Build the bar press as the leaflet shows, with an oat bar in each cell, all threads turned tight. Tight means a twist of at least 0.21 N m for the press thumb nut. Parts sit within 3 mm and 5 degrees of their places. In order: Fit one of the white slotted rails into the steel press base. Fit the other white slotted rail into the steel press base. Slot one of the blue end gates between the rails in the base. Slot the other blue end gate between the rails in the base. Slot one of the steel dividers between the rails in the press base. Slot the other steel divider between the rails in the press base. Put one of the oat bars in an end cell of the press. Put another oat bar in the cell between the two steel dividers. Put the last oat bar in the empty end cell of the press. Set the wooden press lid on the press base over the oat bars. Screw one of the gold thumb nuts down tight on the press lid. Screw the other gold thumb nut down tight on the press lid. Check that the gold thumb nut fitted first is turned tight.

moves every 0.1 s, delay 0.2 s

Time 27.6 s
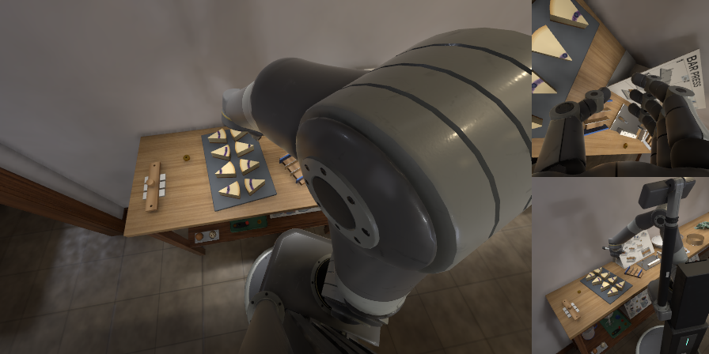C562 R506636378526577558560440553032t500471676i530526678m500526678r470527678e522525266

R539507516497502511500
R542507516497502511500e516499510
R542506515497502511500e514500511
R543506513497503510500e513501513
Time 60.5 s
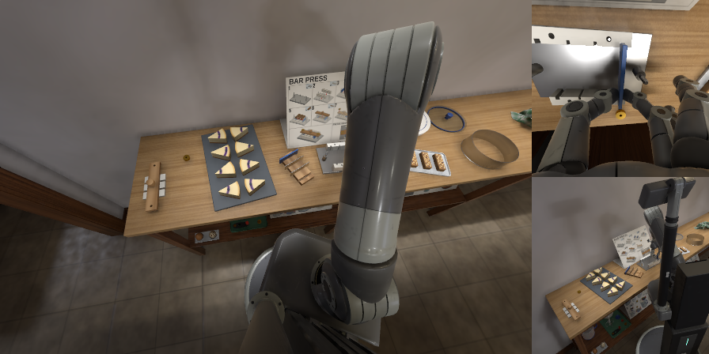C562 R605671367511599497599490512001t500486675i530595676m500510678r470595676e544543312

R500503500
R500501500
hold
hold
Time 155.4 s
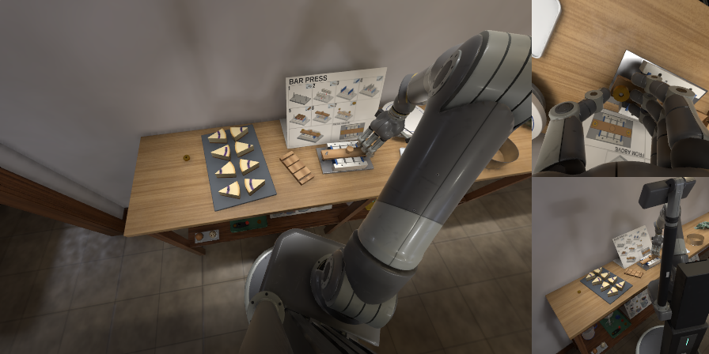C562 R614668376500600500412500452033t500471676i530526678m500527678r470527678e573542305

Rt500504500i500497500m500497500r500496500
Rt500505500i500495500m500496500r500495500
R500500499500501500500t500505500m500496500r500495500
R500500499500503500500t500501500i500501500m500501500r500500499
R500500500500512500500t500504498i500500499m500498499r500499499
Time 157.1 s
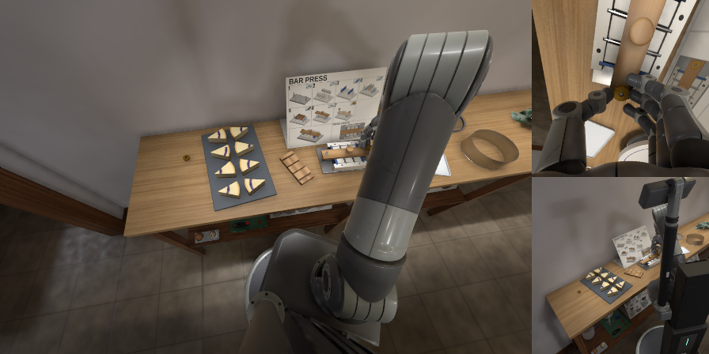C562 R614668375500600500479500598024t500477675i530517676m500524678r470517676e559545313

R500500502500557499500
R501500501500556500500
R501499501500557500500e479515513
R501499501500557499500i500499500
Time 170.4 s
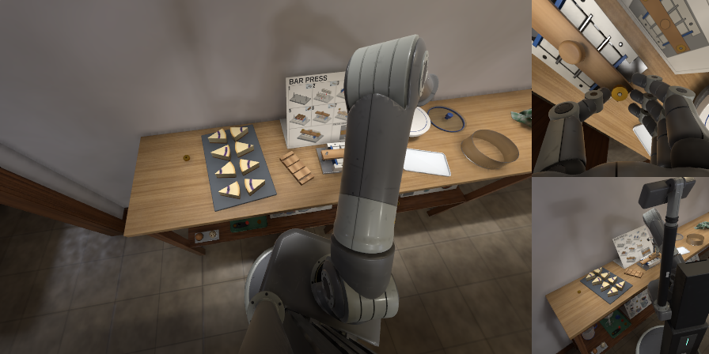C562 R614668376500600500555500583033t500471676i530527678m500527678r470527678e549550319

R501500500500455501500
R500500500500467500500
R500500500500483500500
R499500500500495500500
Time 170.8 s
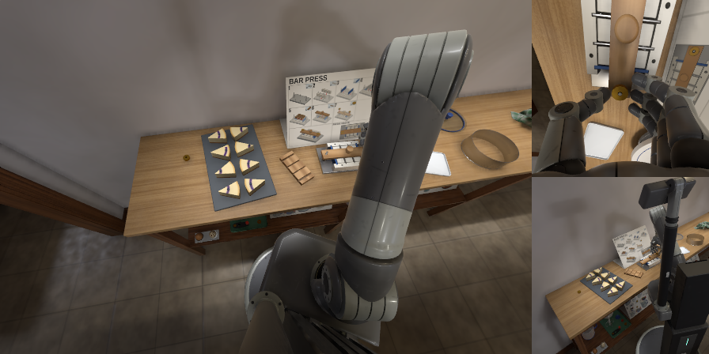C562 R614668376500600500479500598033t500471676i530527678m500527678r470527678e557546314

R500499500
hold
hold
hold
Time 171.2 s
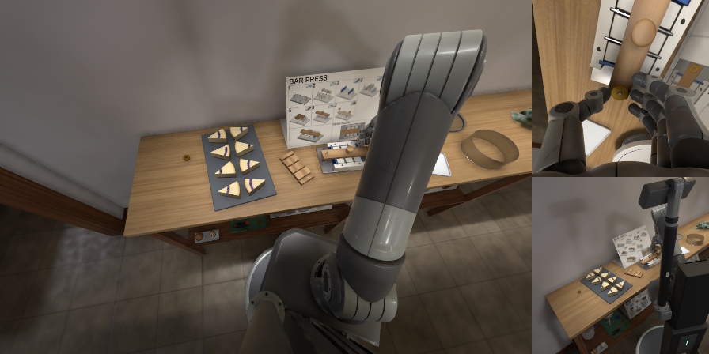C562 R614667376500600500463500593033t500471676i530527678m500527678r470527678e559545313

Rt500504500i500495500m500495500r500495500
hold
R500500500500501500500t500504500i500495500m500495500r500495500
R500500500500503500500t500501500i500499500m500499500r500499500
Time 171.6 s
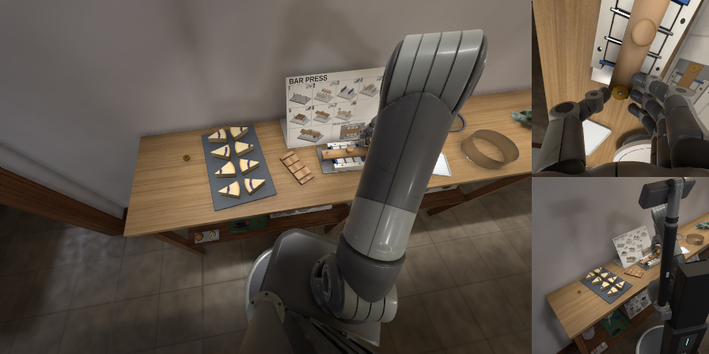C562 R614667376500600500464500593030t500472676i530525678m500525678r470525678e559545313

R500500500500512500500t500503499i500499499m500498499r500499499
R500500500500524500500t500507498i500497499m500496499r500497499
R500501500500539500500t500510496i500495498m500493497r500495498e486507509
R500501500500551500500i500496499m500494498
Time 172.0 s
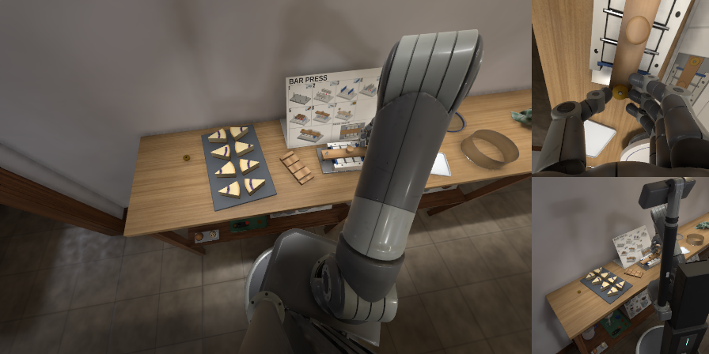C562 R614667376500600500477500597026t500475675i530522678m500524678r470522678e558545314

R499501501500556500500t500509497i500496499m500493498r500496499
R499501501500557500500t500507498i500498500r500498500e479513513
R500501501500557500500t500503500i500501501m500495499r500501501
R500501501500557500500t500500501i500503501m500496499r500503501
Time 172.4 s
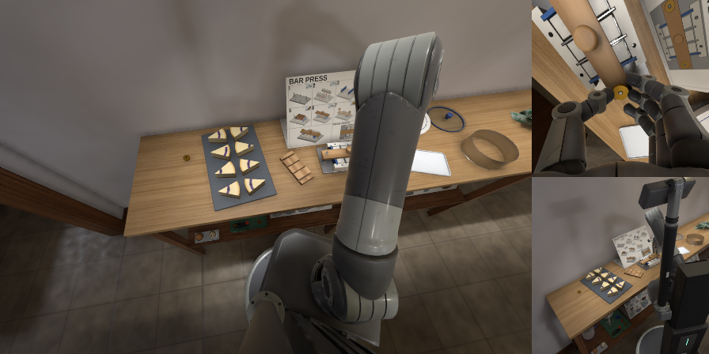C562 R614667375500600500551500586022t500478674i530517676m500523678r470517676e551549318

R500501501500557500500e478519514
R500501501500556500500
R500502501500556500500t500502499m500497499
R500502500500557499500t500503499e479524514
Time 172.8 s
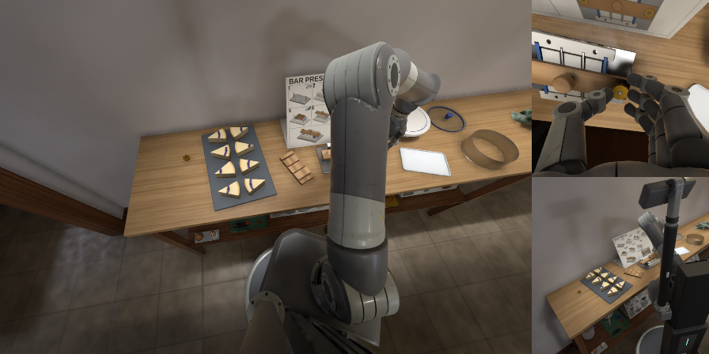C562 R614667375500600500599500516023t500476675i530519677m500522678r470519677e542556324

R500501500500557499500
R500501500500557500500r500499500
R501502500500557500500e483530514
R501502500500557500500m500496499
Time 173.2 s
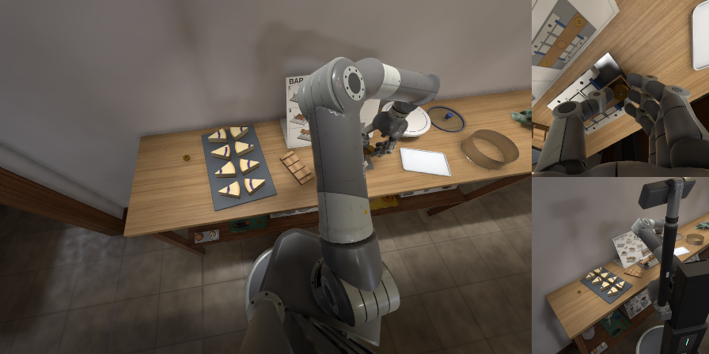C562 R614667376500600500576500435023t500477675i530519677m500523678r470519677e533565329

R500502500500557500500
R500502500500557500500e488533511
R500501500500557500500
R500502500500557500500
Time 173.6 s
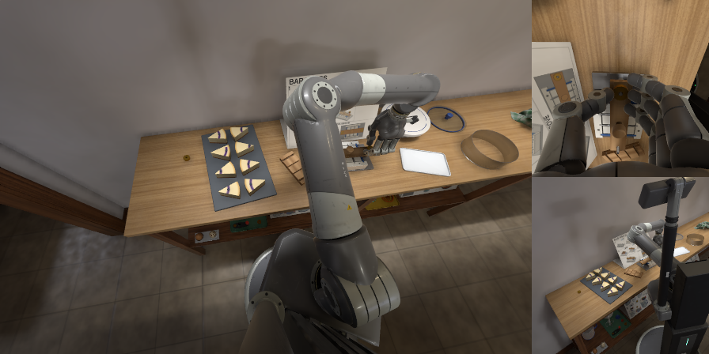C562 R614667376500600500499500400023t500477675i530519677m500523678r470519677e527578335

R500502500500557500500m500495499e493535508
R500502500500556501500
R500502500500556501500
R500501500500555500500
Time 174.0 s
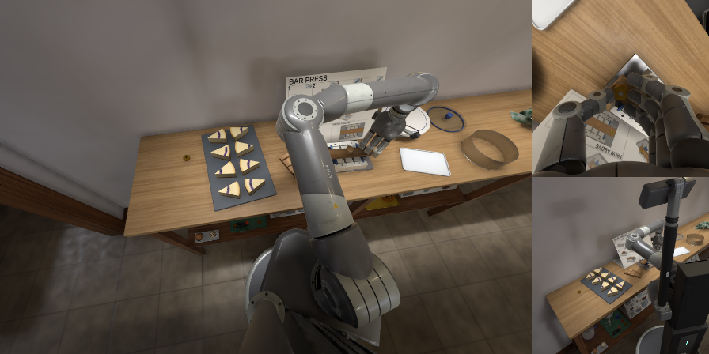C562 R614667376501600500423500436023t500477675i530519677m500523678r470519677e522593339

R501502500500546500500e499530504
R501502500500533501500i500499500
R501502499500518501500
R501502499
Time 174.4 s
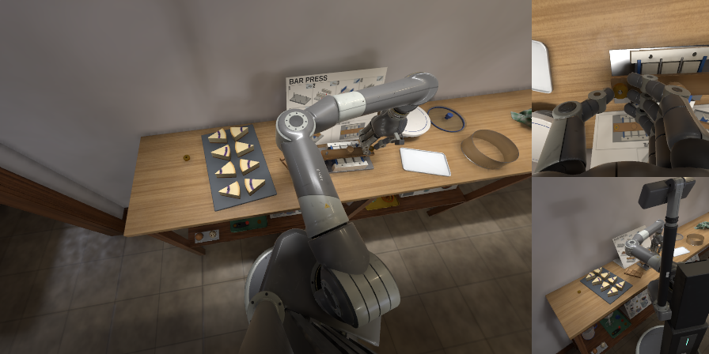C562 R614667376501600500400501505021t500477675i530519677m500522678r470519677e522606341

hold
hold
Rt500501500m500498500
R501502499500497500500t500499500m500499500
R501501499500487500500t500498500i500502500m500502500r500502500
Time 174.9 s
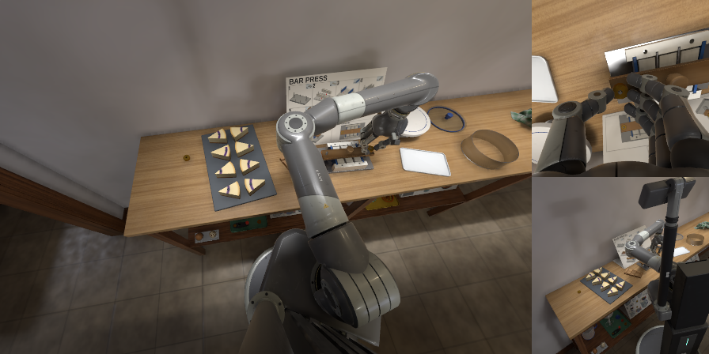C562 R614667376500600500401500516021t500477675i530519677m500522678r470519677e522608341

R501500499499476500500t500497500i500503500m500503500r500503500
R501498499499464500500t500496500i500505500m500504500r500505500
R500495499500456500500
R500494500500457500500t500499500i500503500r500503500e501474495
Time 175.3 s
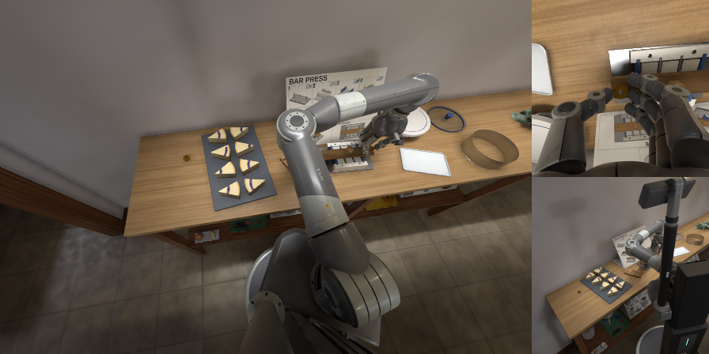C562 R614667376500600500400500502024t500476675i530519677m500523678r470519677e522605341

R500494500500464500500t500499501i500503501r500503501
R500497500500479500500t500498501i500503501r500503501
hold
Ri500502500r500502500
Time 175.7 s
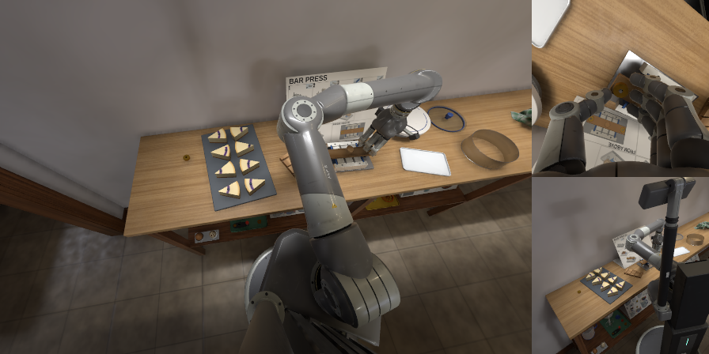C562 R614665376500600500421500439030t500473675i530524677m500526678r470524677e523593339

hold
R500500500500498500500t500504500i500496500m500496500r500496500
R500500500500487500500t500505500i500495500m500495500
R500500500500473500500t500505500m500495500r500495500
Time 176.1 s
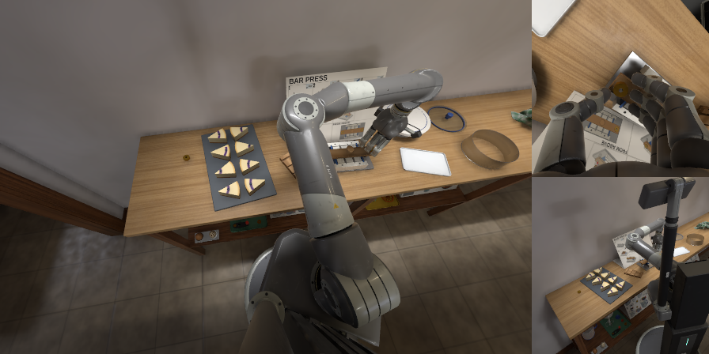C562 R614665376500600500425500434032t500472676i530527678m500526678r470527678e523592338

R501500499500461500500t500505500i500495500m500495500r500495500
R501499500500453500500t500505498i500497499m500497499r500497499
R500500500500450500500t500502500i500498500m500498500r500498500e506474492
R499500500500450500500t500506498i500497499m500497499r500497499
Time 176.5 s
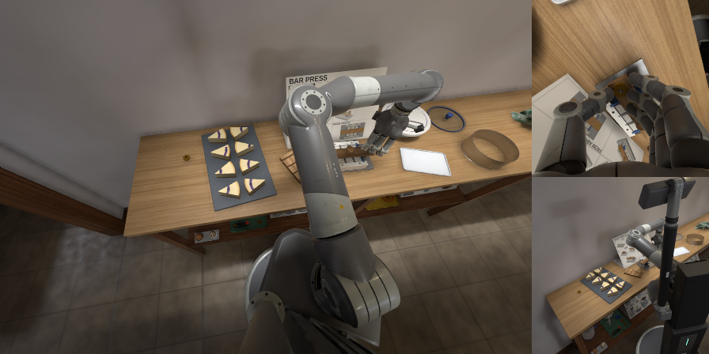C562 R614665375500600500463500407020t500477676i530521678m500521678r470521678e524585337

R500501500500450500500t500500501i500499501m500499501r500499501
R500501500501449500500t500504499i500498500m500498500r500498500
R500502500500449500500t500498501i500501500m500501500r500501500
R499503500500451500500e512481491
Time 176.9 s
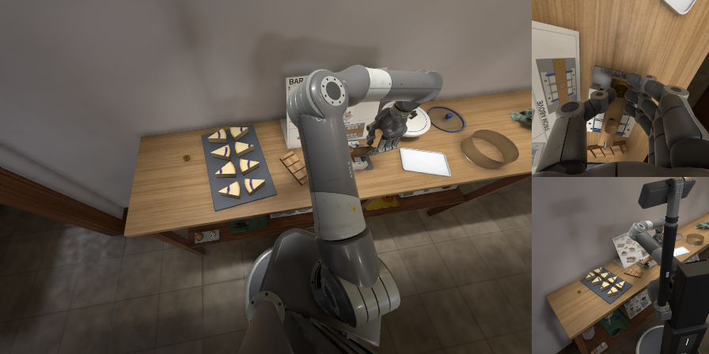C562 R614665376500600500538500408015t500481675i530519678m500518678r470519678e529574333

R500503500500459500500i500501500m500501500r500501500
R500504500500469500500
R500503500501483500500
hold
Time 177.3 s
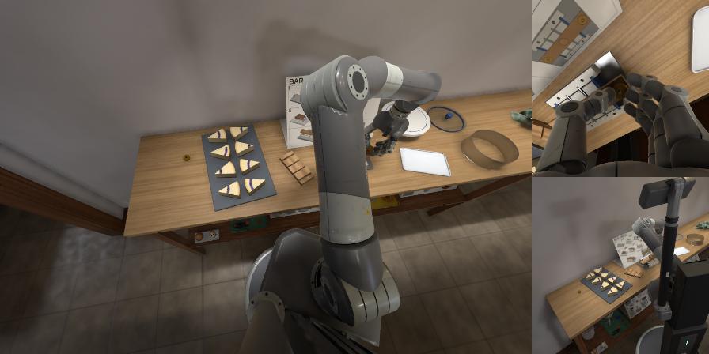C562 R614666376500600500588500452016t500480675i530519678m500519677r470519678e534564329

R500503500500500500500m500501501
hold
Rt500503500i500497500m500502501r500497500
Rt500504500i500496500r500496500
Ri500496500r500496500
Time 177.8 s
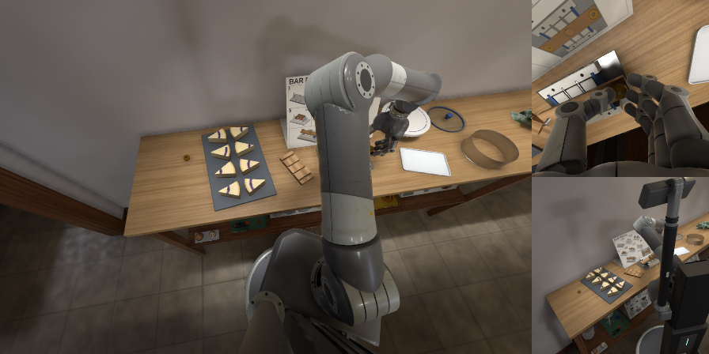C562 R614666376500600500592500462017t500479676i530519678m500519678r470519678e536562327

R500502500t500504500i500496500r500496500
R500502500500504500500t500505500i500496500r500496500
R500503500500513500500i500496500r500496500
R501503500499525500500t500505500i500496500r500496500
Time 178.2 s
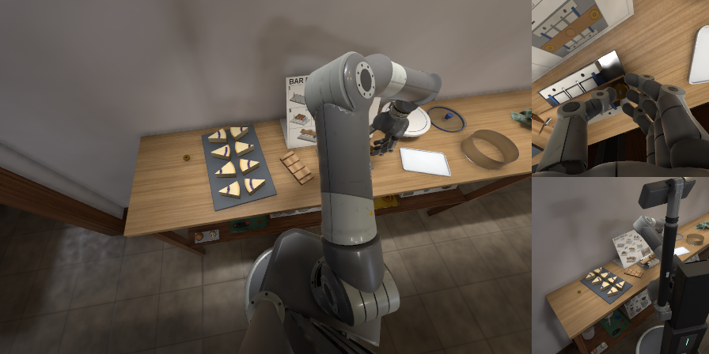C562 R614666376500600500592500461016t500481676i530514678m500520678r470515678e536562327

R501503499499539500500t500506499i500496500r500496500
R501503499500550500500t500506499i500496500r500496500e484527513
R501503499500555500500t500507499i500496500r500496500
R501504499499554500500
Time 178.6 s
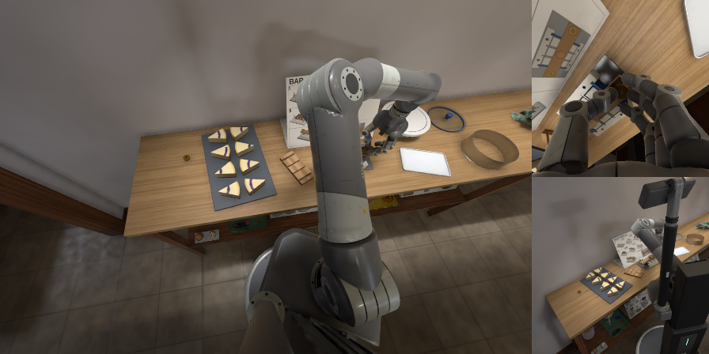C562 R614666376500600500566501425015t500484677i530510678m500521678r470510678e533566329

R501504499499544500500t500506499
R501504499499532500500t500506497i500498499m500496499r500499499
R501504498499518500500t500507497i500498499m500495499r500498499
Rt500507497i500497499r500498499
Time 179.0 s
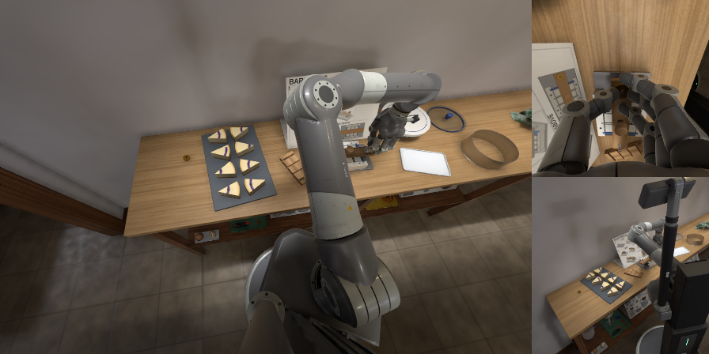C562 R614666376500600501502501400013t500486677i530507678m500522679r470507678e527577334

R500504499500502500500t500506498m500495498r500498499
Rr500498499
Rt500507497i500499499m500494498
R500504499499505500500t500508497i500499499r500498500
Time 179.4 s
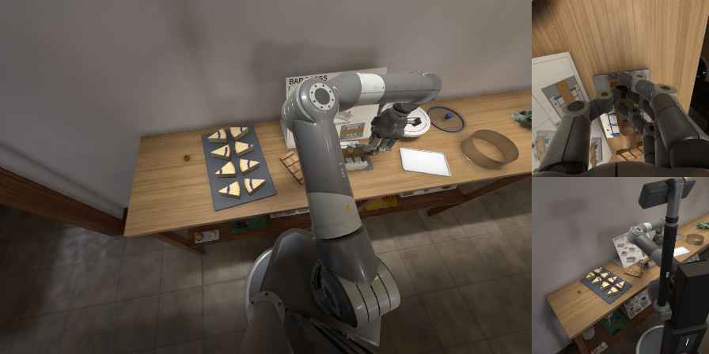C562 R614666376500600501493501400009t500489675i530504677m500521678r470505677e526579335

R500504499499524500500t500509497e495519506
R500504499499541500500i500499500m500494499r500498500e492528508
R500504499499531500500t500510496i500498500m500493499e495521506
Rt500511495m500493498r500498499
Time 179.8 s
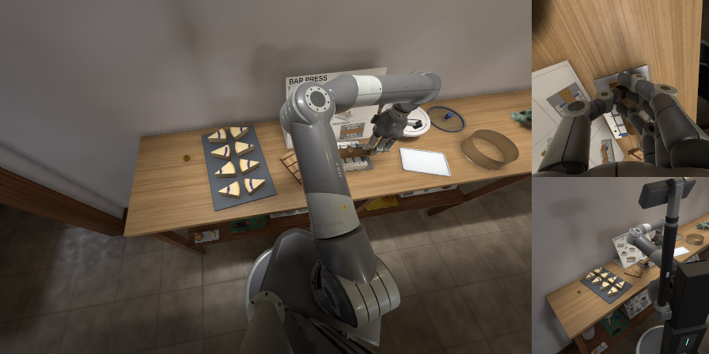C562 R614666376500600500470500405008t500489675i530503676m500520678r470503676e525582336

R500504499500503500500i500498499
Rt500512494m500492498
Rr500499499
R499504499500505500500t500513494i500499499m500491498r500498499
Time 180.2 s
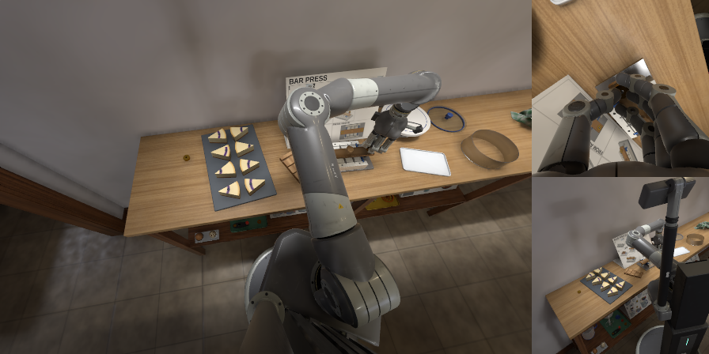C562 R614666376500600500453501412008t500489675i530501676m500520678r470501676e524587337

R499504498500524500500
R499504499500541501500t500515493i500498499
R499504499499531501500
R499504499499512500500t500516492m500490497r500499499
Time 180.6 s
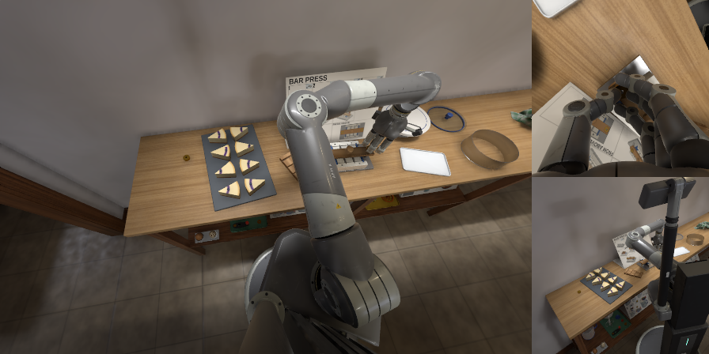C562 R614666376500600501434501425008t500489675i530500675m500520678r470500675e523589338

hold
R499504499500502500500t500517491i500499500m500489497r500498499
hold
R499504499500504500500t500519490i500498499m500488496
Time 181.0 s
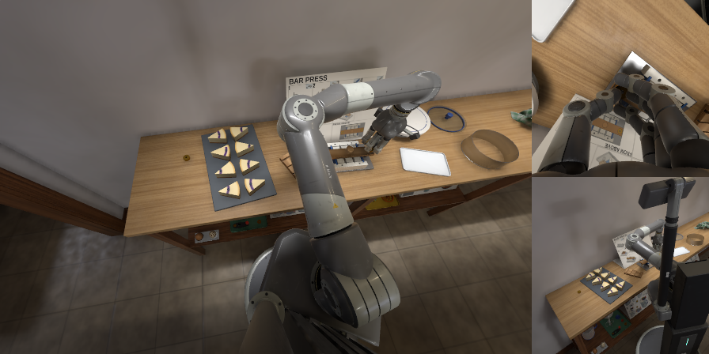C562 R615666376500600500421500439007t500489675i530499674m500520678r470499674e523593339

R499504499500519500500
R498504499500535500500
R498504499500542500500e497530505
R498504500500541500500
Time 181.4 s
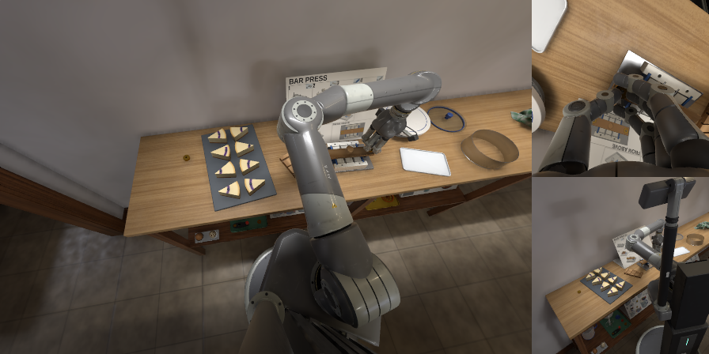C562 R615666376500600500411500455007t500490675i530497673m500520677r470497674e523595339

R498504500500527500500
hold
hold
hold
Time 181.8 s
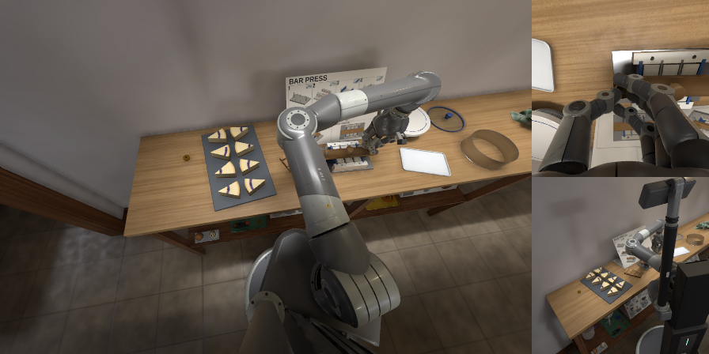C562 R615666375501600500400501498007t500490675i530497673m500521677r470497674e522604341

R497504501500510501500
R497504501500517500500
R497504501500513500500
hold
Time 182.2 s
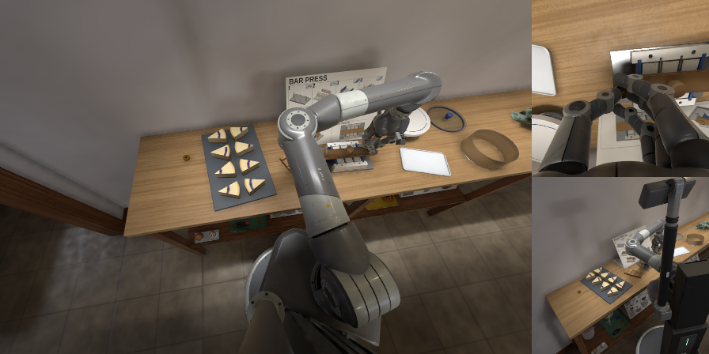C562 R615666375500600500400500507007t500490675i530497673m500521677r470497674e522605341

hold
Rr500499500
R497504502500499500500t500511494i500505502m500490498r500505502
R497503502500489500500t500497499i500516504m500496500r500515504
R497502502500478500500t500488501i500518504m500500501r500522504
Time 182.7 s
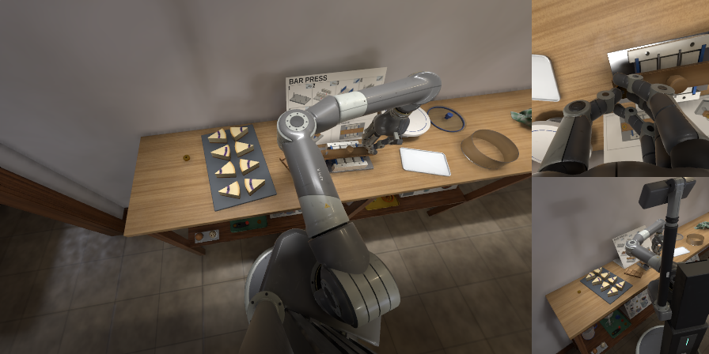C562 R615666375500600500401500514007t500491675i530497673m500520677r470497674e522607341

R498501501500469500500t500487501i500518503
R500498500500465500500t500487501i500512501m500503501r500511501
R501497500500464500500t500489502i500507501
R500495500500466500500t500497500
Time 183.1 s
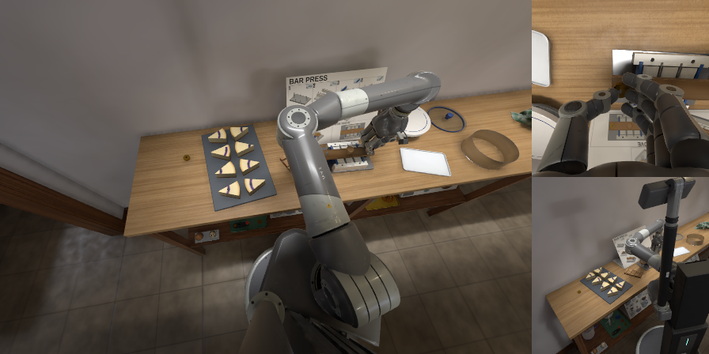C562 R614666375500600500401500483012t500483675i530514677m500519678r470516678e522601340

R499496500500479500500t500501500
Re499500500
hold
R500501501
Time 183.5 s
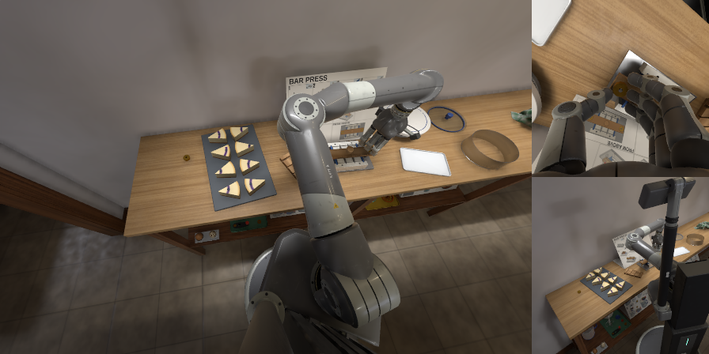C562 R614664375499600500419500441023t500475676i530520678m500521678r470520678e523592338

R500500500500498500500i500499500
R500500500500486500500t500504499i500498499m500498499r500498499
R500500500500474500500t500502500i500499500m500498500r500499500
R501500500500464500500t500504498i500498499m500497499r500498499
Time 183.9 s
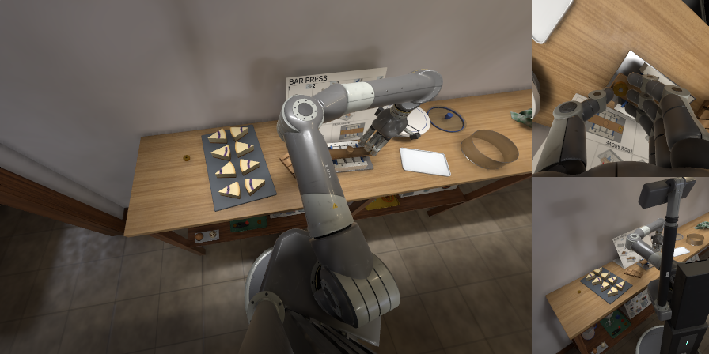C562 R614665376500600500420500440021t500477676i530520678m500521678r470520678e523593339

R501500500500458499500t500508497i500495499m500495499r500496499
R500500500500456499500t500501500i500499500m500499500r500500501
R499500499500456500500t500503500i500499500m500499500r500499500
R500501500500456500500t500496502i500503501m500502501r500502501e508478492
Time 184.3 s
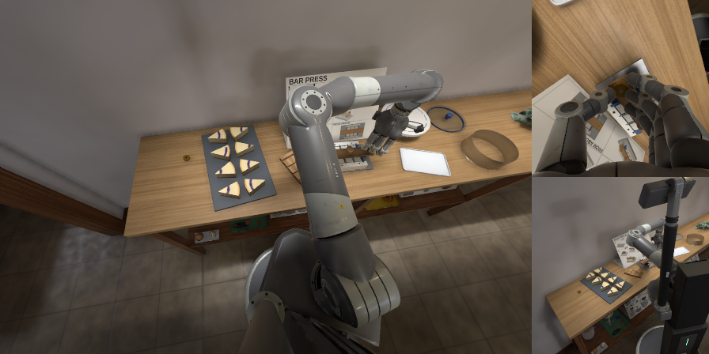C562 R614665376500600500460500408014t500481674i530518677m500518677r470518677e525584336

R500501500500456500500
R500502500500456500500
R500503500500457500500
R500504500500463500500
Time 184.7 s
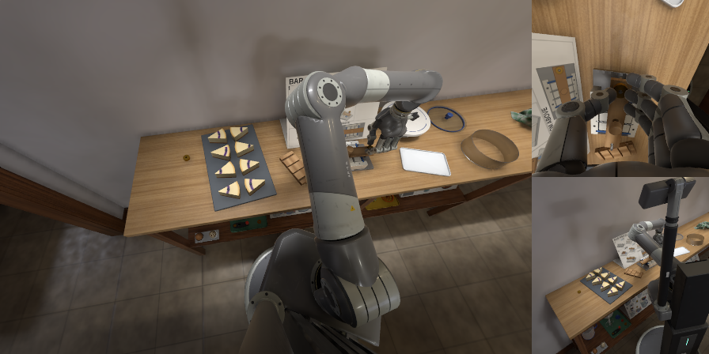C562 R614665376500600500527500404014t500481675i530518678m500518678r470519678e528573333

R500504500500470500500e507489495
R500503500500483500500m500501500e503496498
R499502500500495500500
hold
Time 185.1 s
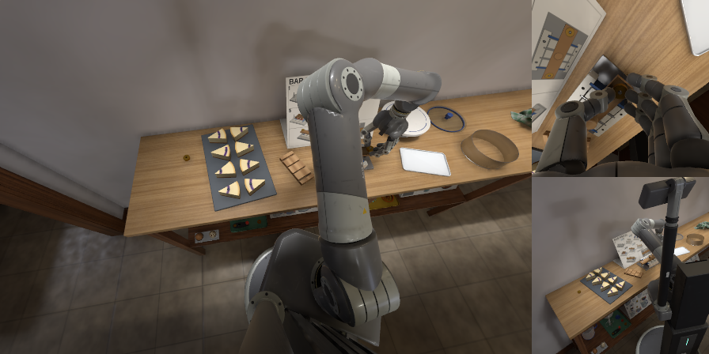C562 R614666376500600500575500434016t500479676i530519678m500518678r470519678e533566329

R500502500
Ri500496500m500501500r500496500
Ri500495500r500495500
Ri500495500r500495500
Ri500495500r500495500
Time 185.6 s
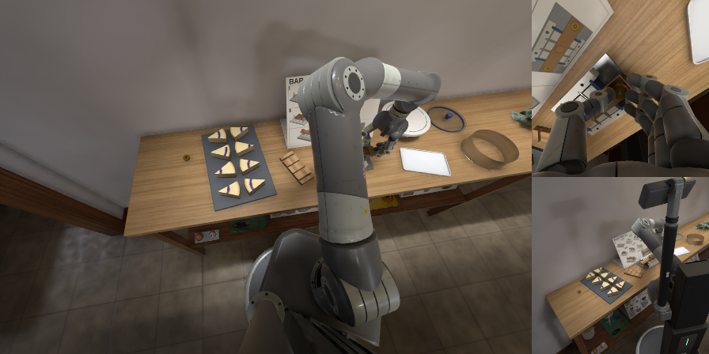C562 R614666376500600500578500438017t500479676i530519678m500519678r470519678e533565329

R500502500500504500500i500495500m500501501r500495500
R500502500500516500500i500495500r500495500
R500502500500525500500i500495500r500495500
R500502500500519500500t500504499i500499499m500498499r500499499
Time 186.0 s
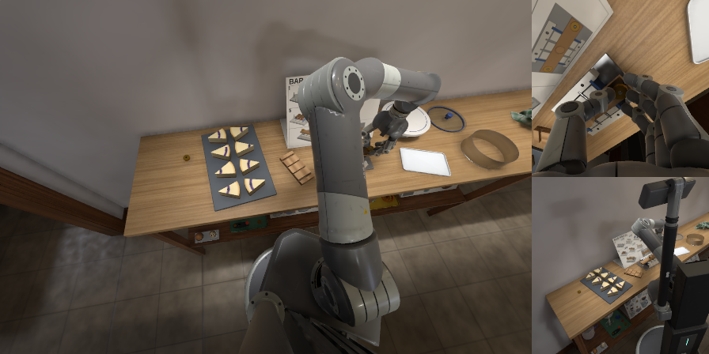C562 R614667376500600500577500437018t500479676i530512678m500520678r470512678e533566329

Ri500499499m500497499r500499499
Rt500505499i500499499m500496499
hold
R500501500500505500500m500495499
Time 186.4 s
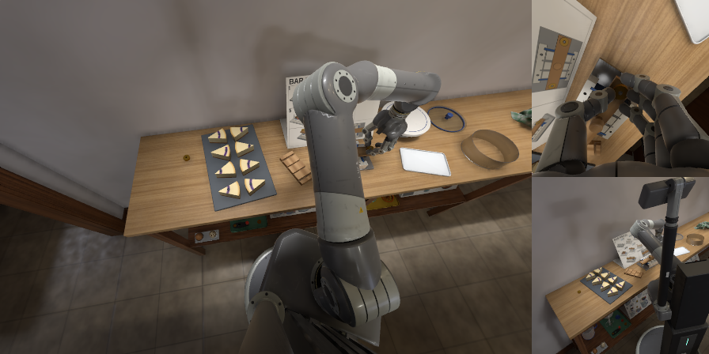C562 R614667376500600500560500420019t500480675i530509677m500521678r470509677e531568331

R500501499500525500500
R500502499500541500500
R499502500500531500500t500503499m500497500r500499500e491520508
hold
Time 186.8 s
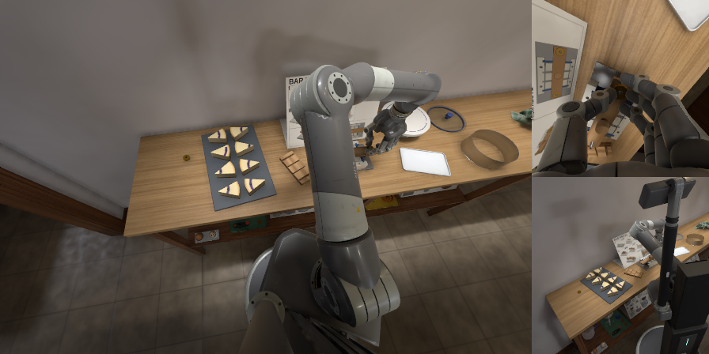C562 R614666376500600500540500408014t500482675i530508677m500519678r470509677e530570332

R500503501500503501500t500503499i500499500
Rt500504499m500497499r500498500
R500503500500504500500t500504499i500498500
R499503500500519500500t500505499i500498499m500496499r500498499
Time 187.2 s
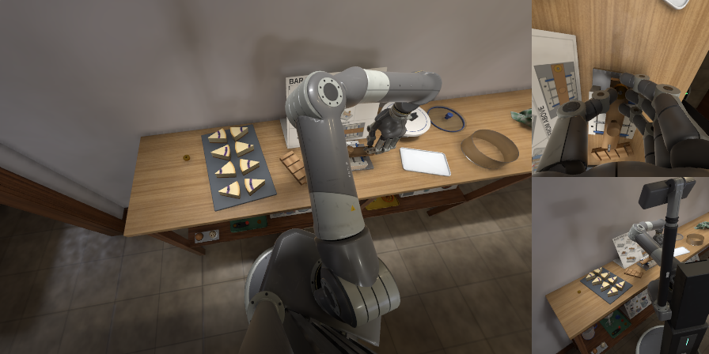C562 R614666376500600500522500403012t500483674i530508677m500519678r470508677e528575333

R499503500500535500500t500505498i500498499m500495499r500498499
R499503501500542500500t500505498i500498499m500495499r500497499
R499503501500541500500t500505498i500498499
R499503501500526501500t500506498i500498499m500495499
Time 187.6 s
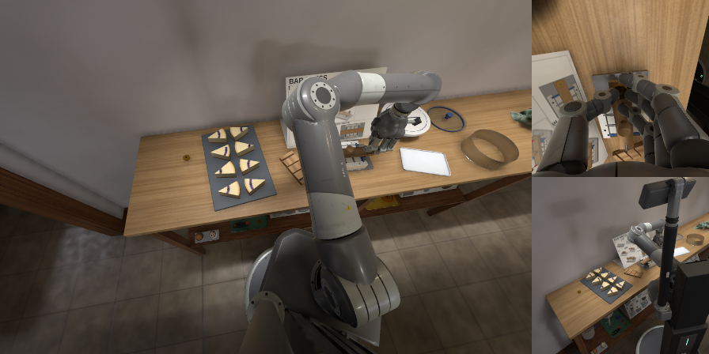C562 R614666375500600500488500401008t500486674i530506676m500517677r470505677e526578335

Rt500507497i500498499r500499499
Rr500499499
Rt500508497i500498500m500494499
R498503502500505500500r500499500
